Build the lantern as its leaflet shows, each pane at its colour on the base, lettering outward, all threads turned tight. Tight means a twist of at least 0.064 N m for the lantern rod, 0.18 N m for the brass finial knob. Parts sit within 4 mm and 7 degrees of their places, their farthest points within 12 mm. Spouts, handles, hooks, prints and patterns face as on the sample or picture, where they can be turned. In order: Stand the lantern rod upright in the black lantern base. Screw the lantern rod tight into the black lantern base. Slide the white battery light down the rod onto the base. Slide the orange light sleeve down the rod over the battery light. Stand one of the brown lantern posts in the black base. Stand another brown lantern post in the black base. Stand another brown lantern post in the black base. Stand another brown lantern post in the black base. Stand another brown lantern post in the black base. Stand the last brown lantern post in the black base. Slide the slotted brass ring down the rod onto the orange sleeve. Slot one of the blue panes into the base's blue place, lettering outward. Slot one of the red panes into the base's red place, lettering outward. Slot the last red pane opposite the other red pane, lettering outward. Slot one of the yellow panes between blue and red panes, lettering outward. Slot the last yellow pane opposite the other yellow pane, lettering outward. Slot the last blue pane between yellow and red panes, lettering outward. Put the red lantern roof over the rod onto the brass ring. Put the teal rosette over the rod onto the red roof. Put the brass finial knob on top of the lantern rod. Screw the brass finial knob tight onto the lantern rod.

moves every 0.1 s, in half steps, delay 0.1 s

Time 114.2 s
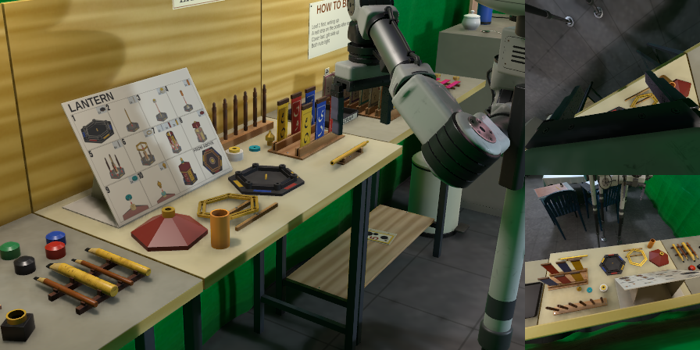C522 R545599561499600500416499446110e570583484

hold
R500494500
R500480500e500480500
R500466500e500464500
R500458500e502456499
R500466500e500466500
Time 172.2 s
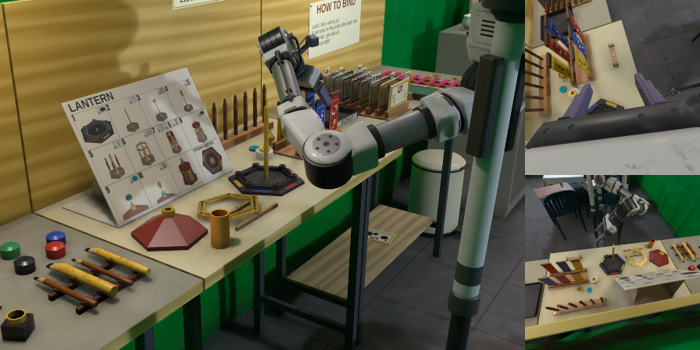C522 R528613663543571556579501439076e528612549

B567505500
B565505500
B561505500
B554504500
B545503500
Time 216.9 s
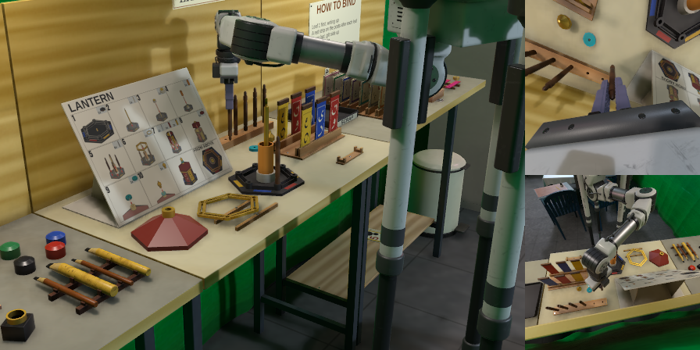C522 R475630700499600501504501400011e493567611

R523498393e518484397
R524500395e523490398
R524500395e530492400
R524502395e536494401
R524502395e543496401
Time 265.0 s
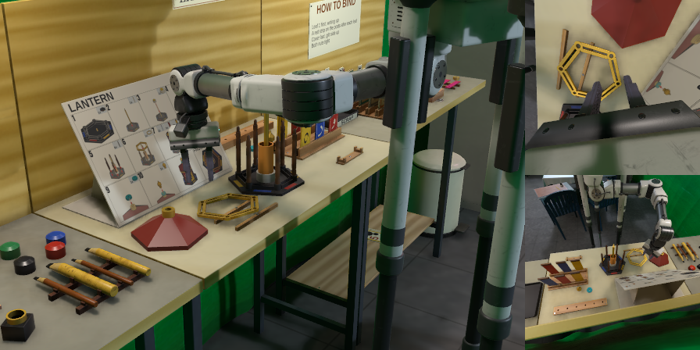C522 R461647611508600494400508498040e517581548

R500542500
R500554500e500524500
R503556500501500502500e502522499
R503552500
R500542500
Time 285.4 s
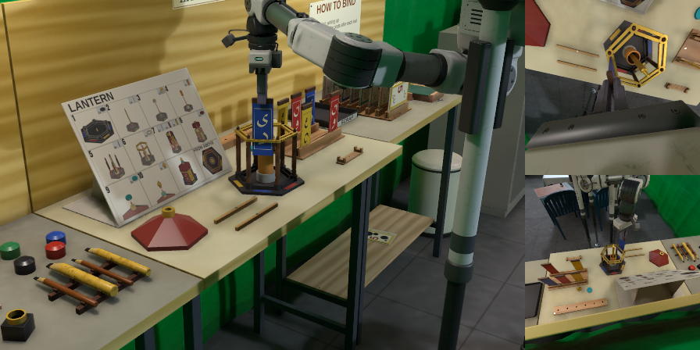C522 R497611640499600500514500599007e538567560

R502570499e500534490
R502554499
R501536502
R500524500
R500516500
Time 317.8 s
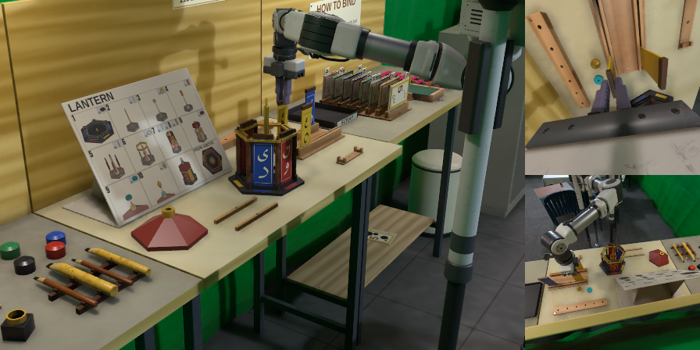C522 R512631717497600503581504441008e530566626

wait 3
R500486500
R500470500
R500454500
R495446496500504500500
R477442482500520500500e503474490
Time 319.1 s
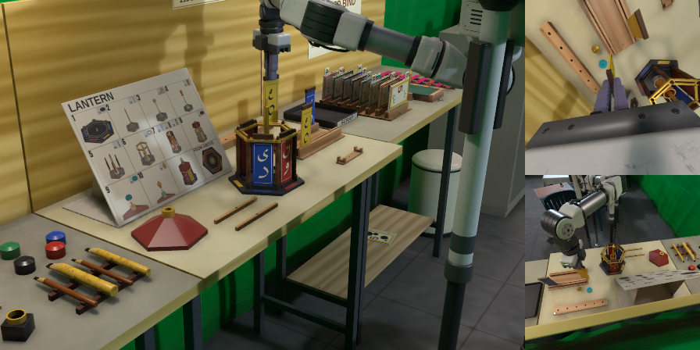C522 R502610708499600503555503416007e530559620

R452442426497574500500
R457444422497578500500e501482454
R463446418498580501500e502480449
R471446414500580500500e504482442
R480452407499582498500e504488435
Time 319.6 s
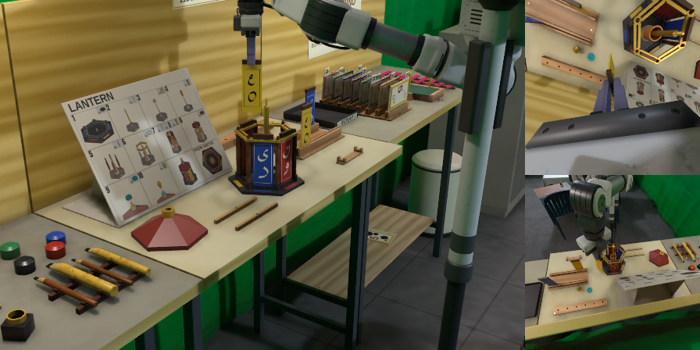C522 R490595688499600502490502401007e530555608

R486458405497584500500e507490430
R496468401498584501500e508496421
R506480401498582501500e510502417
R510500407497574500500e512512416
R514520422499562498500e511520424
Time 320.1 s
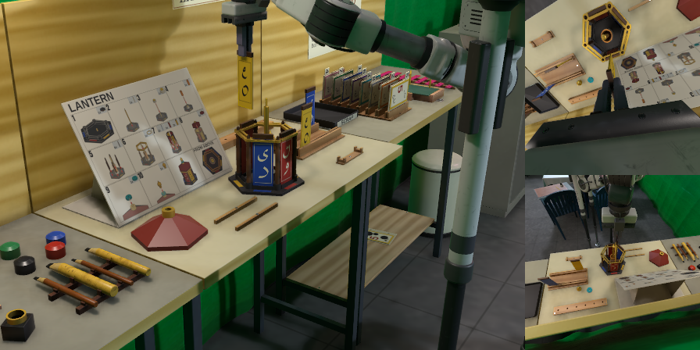C522 R487585663499600501425500433007e532553588

R512532449499542498500
R507534472500524500500
R504530489
R502524496500504500500
R500514497
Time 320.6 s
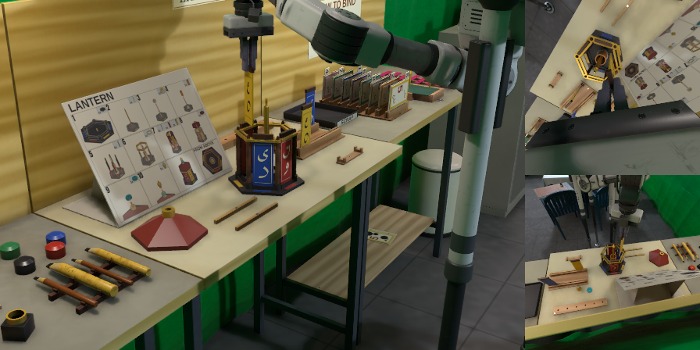C522 R489592651499600501407499462007e534559575

hold
R500500500
hold
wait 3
R490500497500498500500
R482502496
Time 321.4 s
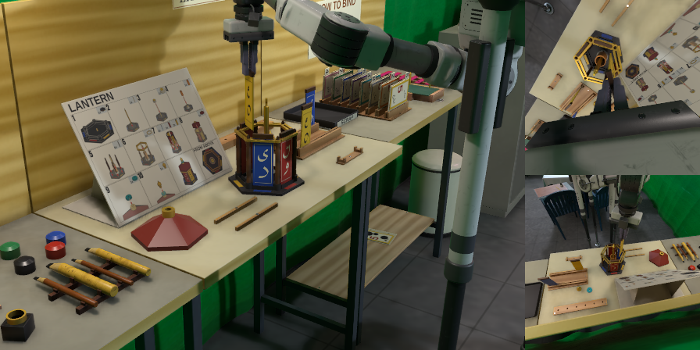C522 R489594651499600500407499463007e534560575

R481502494500498500500
R484502495500498500500
R490506497
R497510500
R500514500
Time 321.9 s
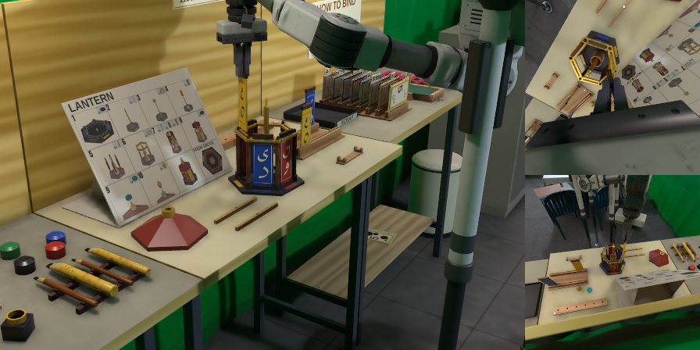C522 R485595650499600500408499461007e533560576

R500514500e502500496
R500514500
R500512500
R500508500
hold
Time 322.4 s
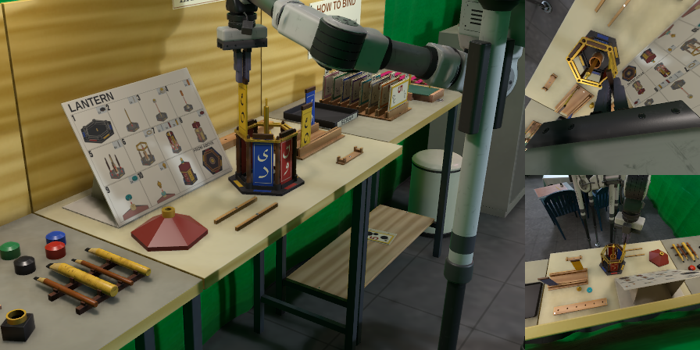C522 R485599650499600500408499461007e533561575

hold
R500512500
R500528500
R500552500
R500572500e496532491
R499582498e498536487
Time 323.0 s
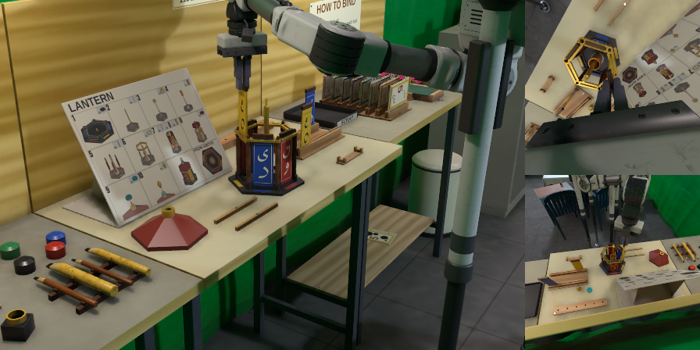C522 R485604650499600500408499461007e532565574

R500582500e497538490
R500570500
R502556499
R500536500
R502524499
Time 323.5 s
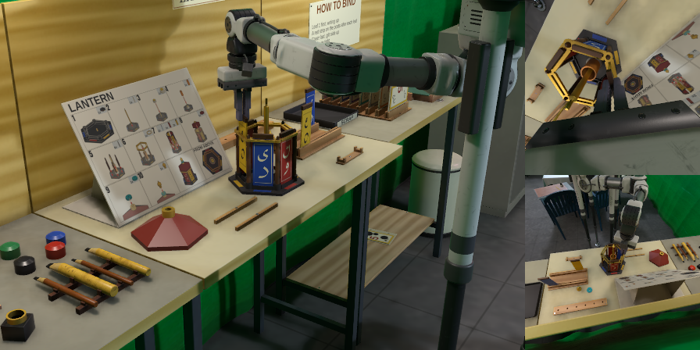C522 R485623649499600500408499461007e532574572

R500514500
R500512500
hold
hold
hold
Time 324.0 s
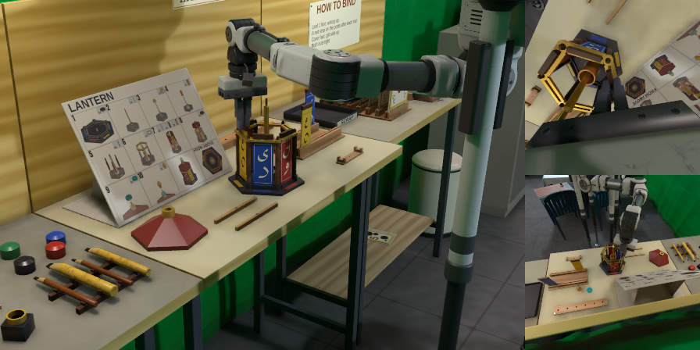C522 R485628649499600500408499461007e532577571

hold
R499506498
R499514498
R500516500
R500514500500500500513
R500508500
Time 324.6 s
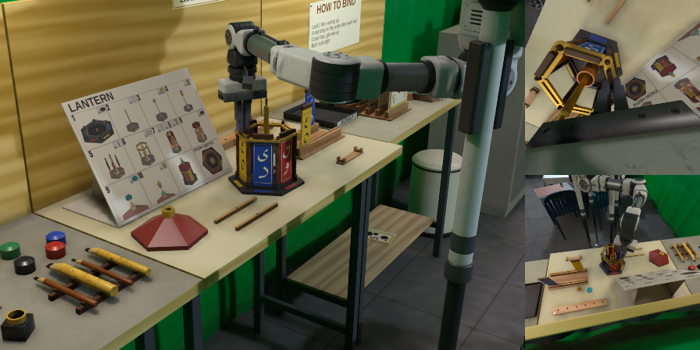C522 R485630649499600501408499461007e532578571

hold
hold
hold
hold
hold
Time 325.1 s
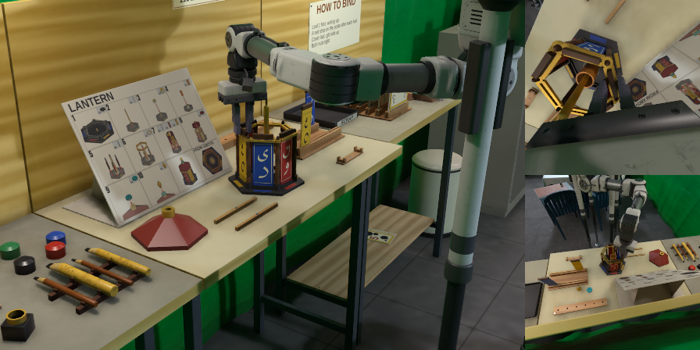C522 R485631649499600501408499461020e532578571

hold
hold
R500486500
R500468503e499478506
R501450514500504500500e498466514
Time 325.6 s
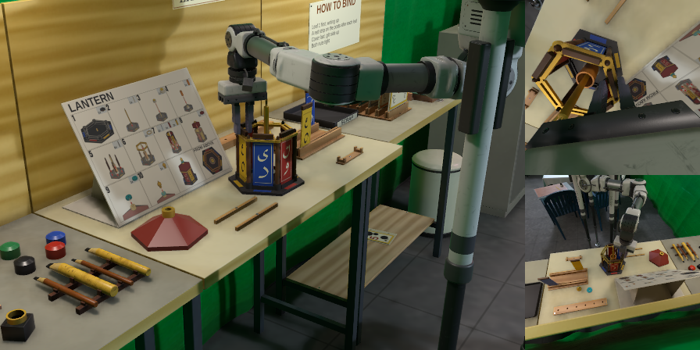C522 R485630649499600500408499461020e532578571

R504442532500512500512
R509448566498524501500
R516460591498532501500
R526474605498540501500
R534482605501542502500e486488581
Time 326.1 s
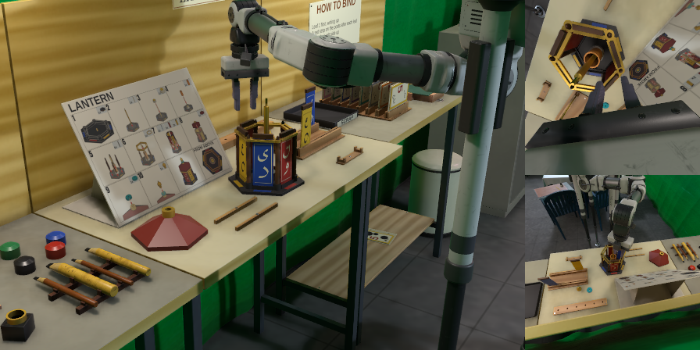C522 R487617662499600500403499476032e529571582

R544490602501544502500e491488574
R554494595501544502500e493494570
R566498588500546503500e496502561
R576502581501546502500e498500554
R584506572501544502500e500498547
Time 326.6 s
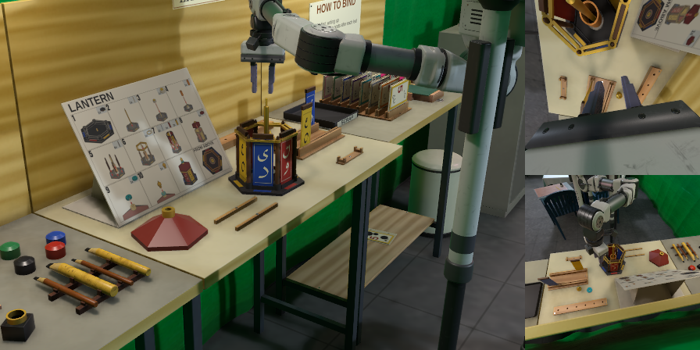C522 R500614687497600500401497515032e526569601

R590508563501542502500
R586510551501538502500
R576510538500532500500
R559510526500524500500e502502519
R542510516500516500500
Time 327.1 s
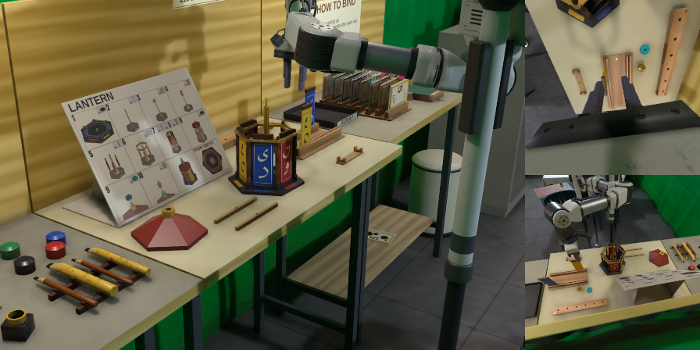C522 R521617702496600502413496549032e527571611

R529510508500510500500
R519512506502506499500
R511508504502504499500
hold
R500500500
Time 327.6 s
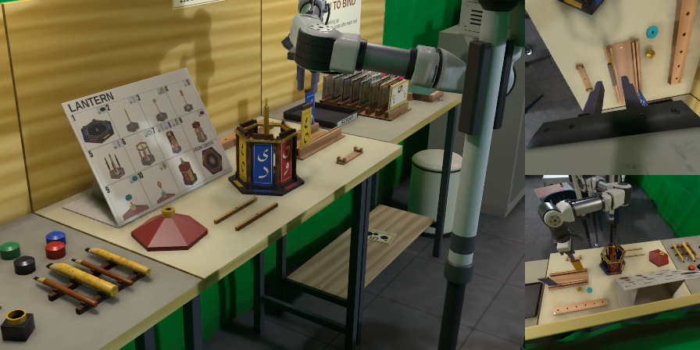C522 R529619705496600503418495557032e527572613

hold
hold
R500512500
R501526502
R502538503501502502500
R502544503e498516497
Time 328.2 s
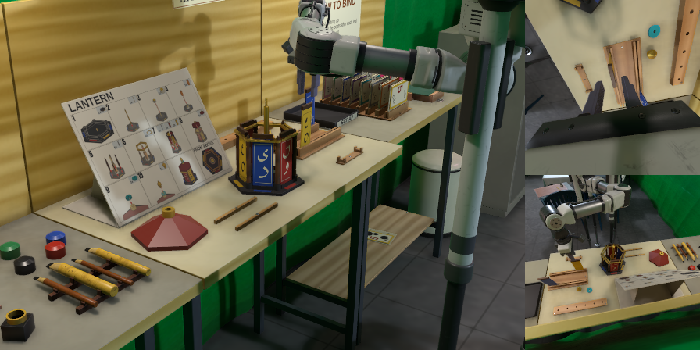C522 R529623705496600503418495557032e526573613

R501538502
R500530500
R500522500
R500516500
hold
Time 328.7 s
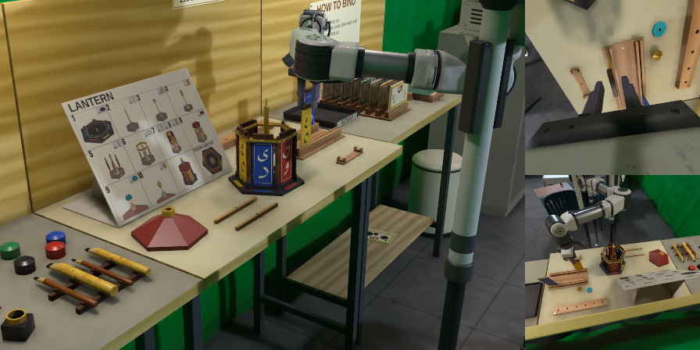C522 R529631705496600503419495558032e526577613

hold
hold
R500500500500500500468
hold
hold
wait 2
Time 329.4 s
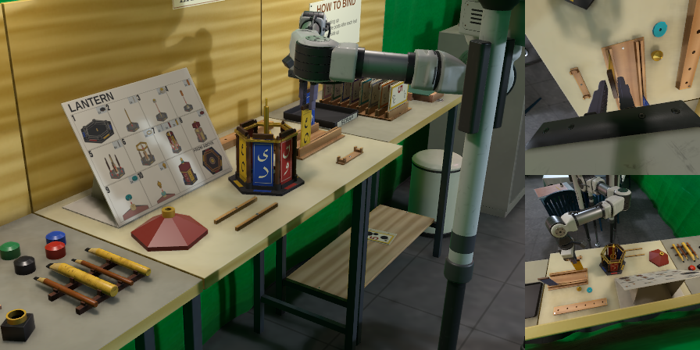C522 R529632705496600503419495558012e526578613

hold
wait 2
R500484500
R499468498
R499450498
R498440497e503468498
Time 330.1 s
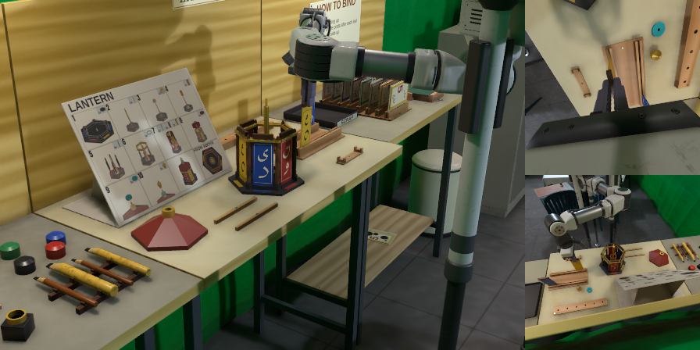C522 R529629705496600503419495558007e526576613

R491426482498488501500e505456486
R484418462500476500500e504454469
R478418441499464498500e504458449
R473422428499456498500e507456440
R467430420499448498500
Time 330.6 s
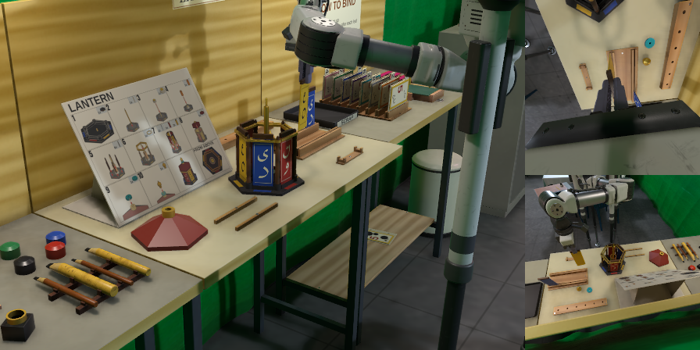C522 R526610698495600503411495545007e527566607

R465436414499446496500
R464444409499444496500
R463450408499442498500e519470426
R464460409499442498500e522472426
R465474414500446497500e523482430
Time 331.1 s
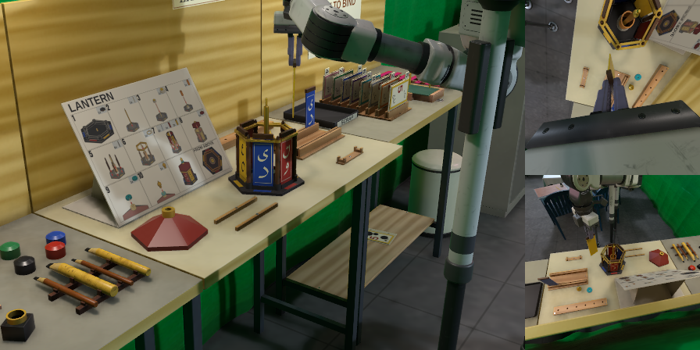C522 R517594675497600501400497497007e530558588

R471494432500456497500e518494444
R480510453500470497500
R491520474499484498500
R496522488500492500500
R498514497
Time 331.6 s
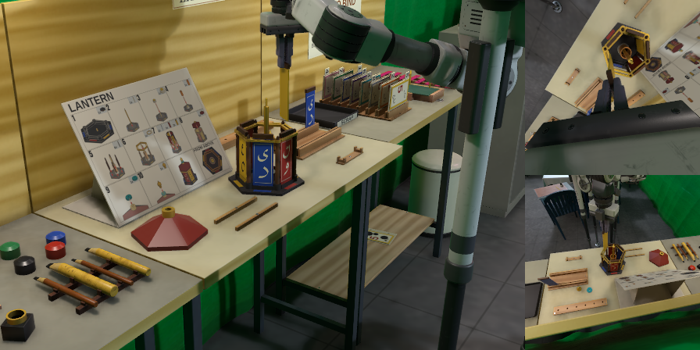C522 R511593660499600500407499464007e534557575

hold
R500500500
hold
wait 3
R508500504
R515502506
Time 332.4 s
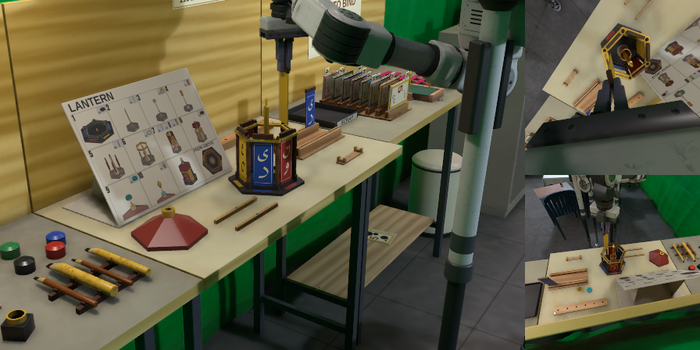C522 R511594659499600500407499463007e534558574

R516502508
R512504506500498500500
R508506504
R504510502
R500514500
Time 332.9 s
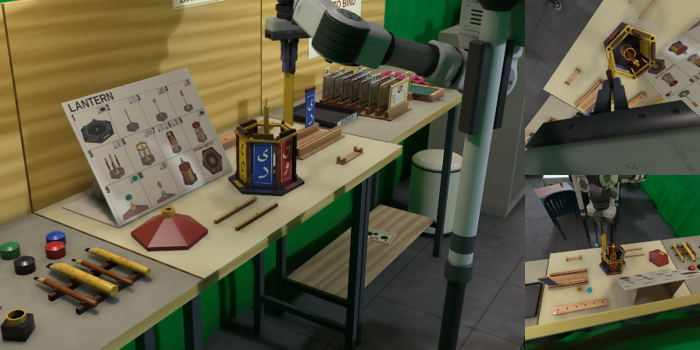C522 R514595661499600500408499462007e534558575

R499516498
R499514498e500502497
R500512500e500500497
R500508500
hold
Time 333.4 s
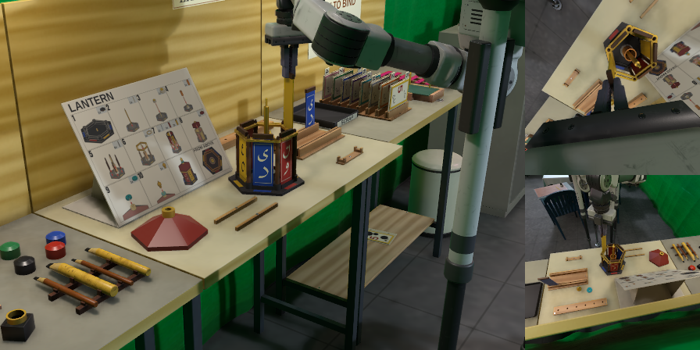C522 R514598661499600500408499462007e534559574

hold
R501502502
R501498502
hold
R501500502
R501504502
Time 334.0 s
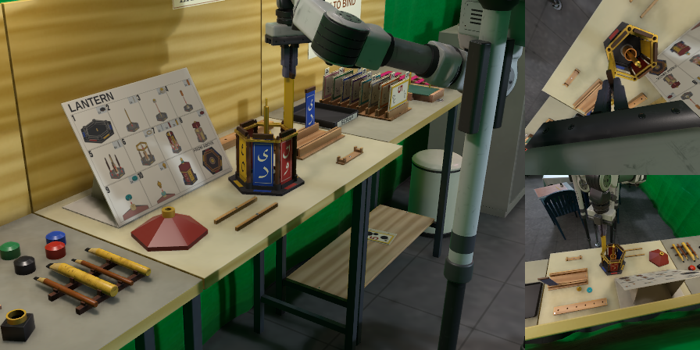C522 R514598661499600500408499462007e534559574

R501506502
R500504500
hold
hold
R500512500
R500528500
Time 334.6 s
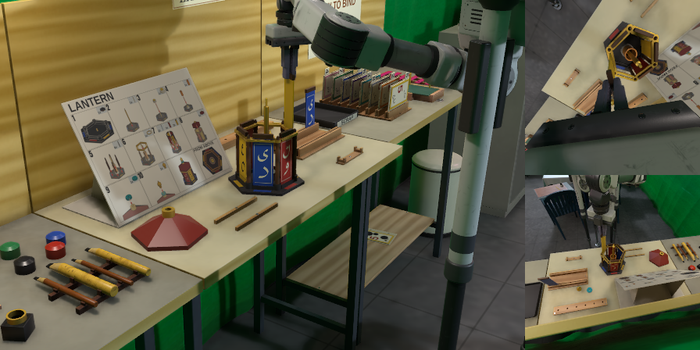C522 R514599661499600500408499462007e534560574

R500552500e497522492
R500572500e496532491
R500582500e494540492
R500582500e494542495
R500570500e496530495
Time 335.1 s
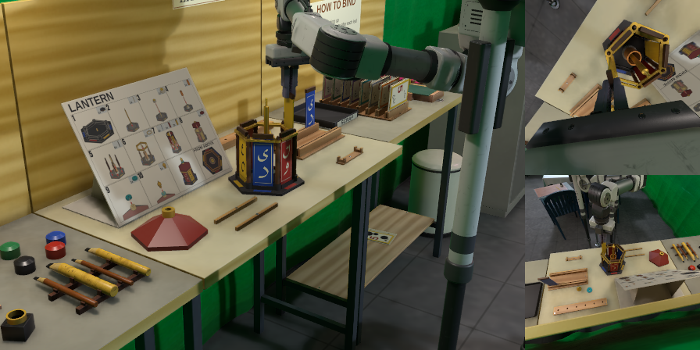C522 R514613661499600500408499462007e533566573

R502556499
R499536498
R499522498
R500516500
R500512500
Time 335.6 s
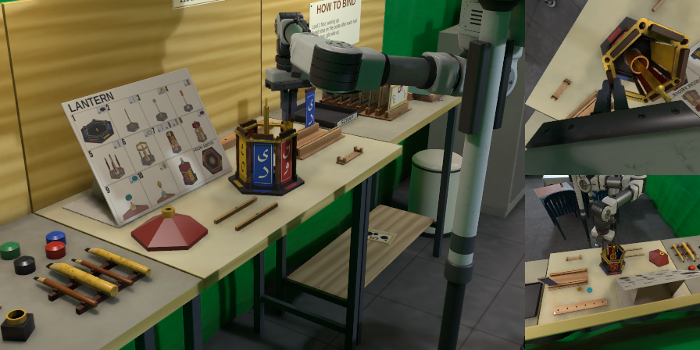C522 R514626661499600500408499462007e532573572

R500506500
hold
hold
R500506500
R500512500
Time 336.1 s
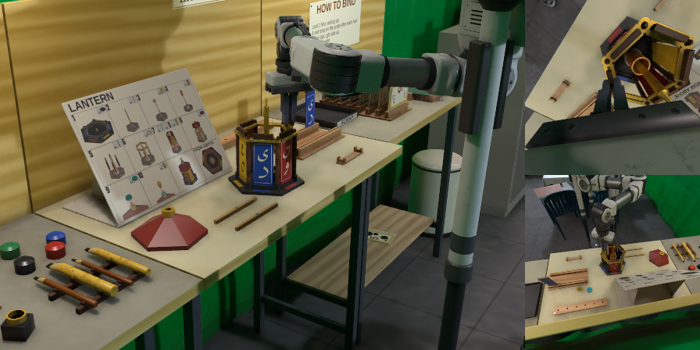C522 R514628661499600500408499462007e532574572

R500516500
R500514500500500500513
hold
R500504500
hold
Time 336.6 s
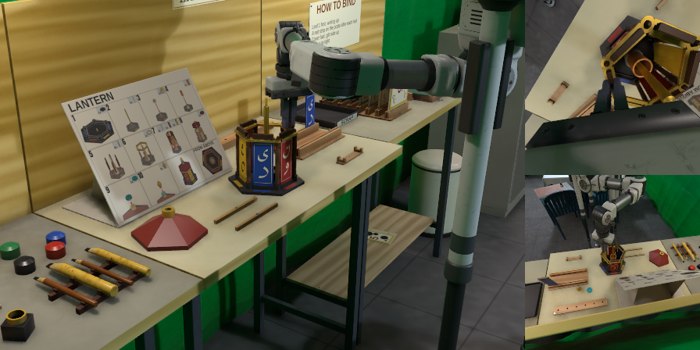C522 R514631661499600500408499462007e532575572

hold
hold
hold
hold
hold
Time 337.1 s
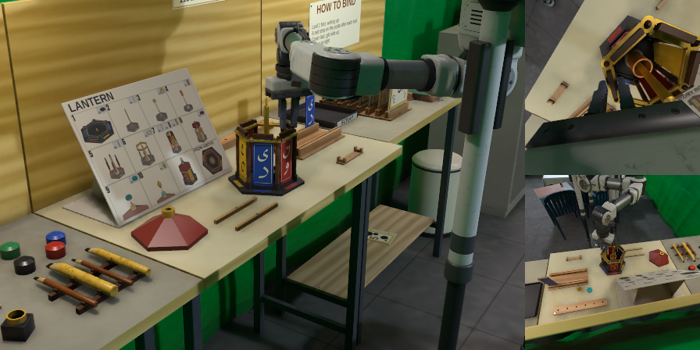C522 R514631661499600500408499462020e532575572

hold
R500484500
R501468504500502500500
R505458524500508500500
R512460549499516498512e488474547
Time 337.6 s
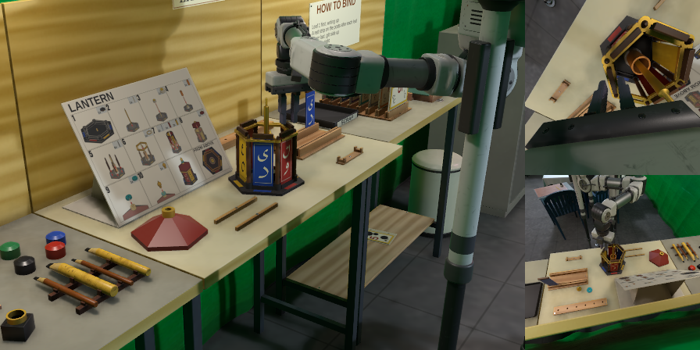C522 R514627661499600500407499463020e532574572

R519470578499526498500e481478574
R522478599500532500500e478490594
R524484609502534499500e481494602
R526488611502536499500
R526490611500536500500
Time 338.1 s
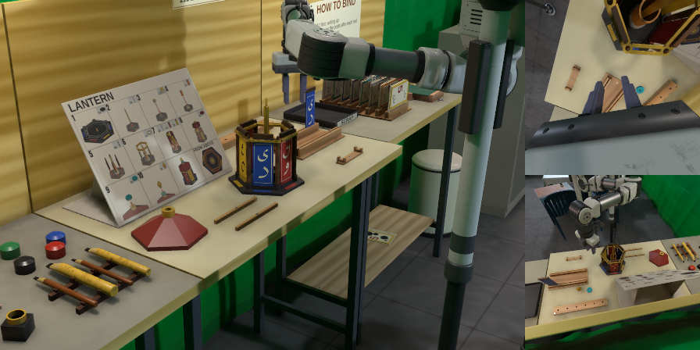C522 R519620684500600500401500487032e527570591

R526492611500536500500
R526492611502536499500e507498610
R526494611502536499500e515498606
R523494610500536500500e523498608
R523496610500536500500e531502612
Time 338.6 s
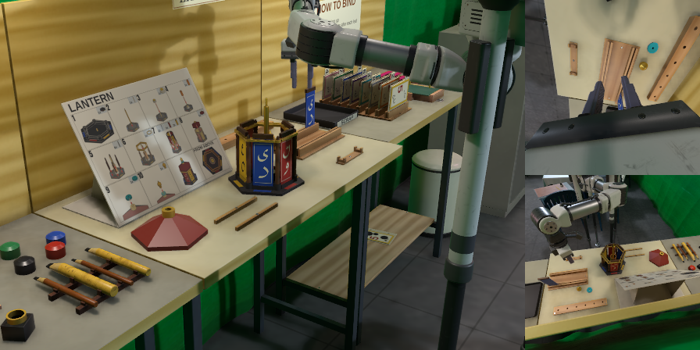C522 R526618713501600500402501520032e528570620

R524496612500536500500e540504610
R524498609501534502500e547502610
R523502598501532502500e550500597
R519504586502528499500
R514504565502520499500
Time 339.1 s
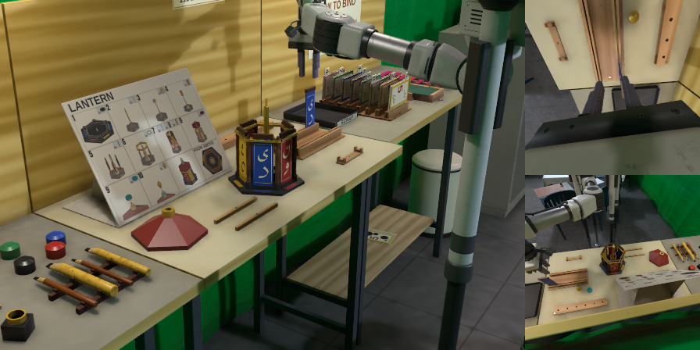C522 R533617741502600499413502549032e539570649

R509504546501514502500
R503506530501510502500
R503508520501508502500
R501508512
hold
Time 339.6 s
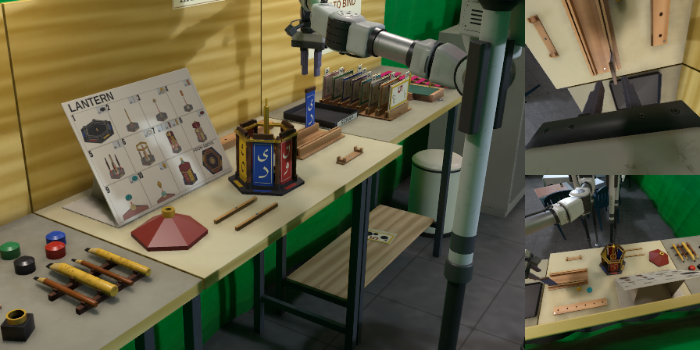C522 R535619751501600500419501559032e548572662

hold
hold
hold
R500512500
R500526500500498500500
R499540498
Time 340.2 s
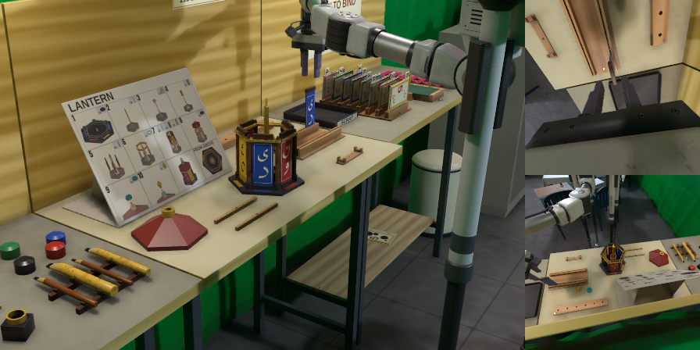C522 R535620751501600500419501559032e548572662

R499544498502498499500
R500538500
R500530500
R500520500
R500516500
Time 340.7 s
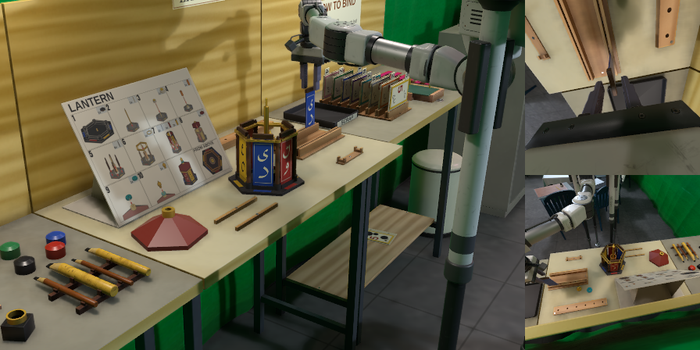C522 R535630751502600501418501558032e546578661

hold
hold
hold
R500500500500500500468
hold
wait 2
